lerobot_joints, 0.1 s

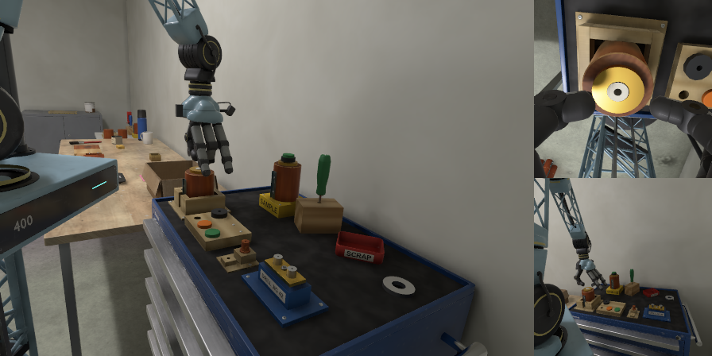R joints -42 10 10 132 -4 38 109, 343 352 139, 2 0 -100, 59 -81 1, 49, tips 0 -37 159, 30 110 168, 0 35 161, -30 110 169. Torso joints 583. Camera 556 -480 339, -3 96 -27, 100 5 7
{"j1.pos": -42.2, "j2.pos": 9.8, "j3.pos": 10.2, "j4.pos": 131.6, "j5.pos": -4.1, "j6.pos": 38.3, "j7.pos": 109.2, "grip.pos": 32, "thumb_x.pos": 0.0, "thumb_y.pos": -37.3, "thumb_z.pos": 159.4, "index_x.pos": 30.3, "index_y.pos": 110.1, "index_z.pos": 168.3, "middle_x.pos": 0.0, "middle_y.pos": 35.0, "middle_z.pos": 160.8, "ring_x.pos": -30.3, "ring_y.pos": 109.8, "ring_z.pos": 169.0, "t1.pos": 583.4}

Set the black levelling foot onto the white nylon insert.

{"j1.pos": -38.7, "j2.pos": 8.2, "j3.pos": 11.7, "j4.pos": 131.5, "j5.pos": -3.6, "j6.pos": 39.8, "j7.pos": 92.2, "grip.pos": 33, "thumb_x.pos": 0.0, "thumb_y.pos": -37.3, "thumb_z.pos": 158.9, "index_x.pos": 30.3, "index_y.pos": 123.1, "index_z.pos": 158.3, "middle_x.pos": 0.0, "middle_y.pos": 35.5, "middle_z.pos": 161.0, "ring_x.pos": -30.3, "ring_y.pos": 122.1, "ring_z.pos": 159.2, "t1.pos": 583.4}
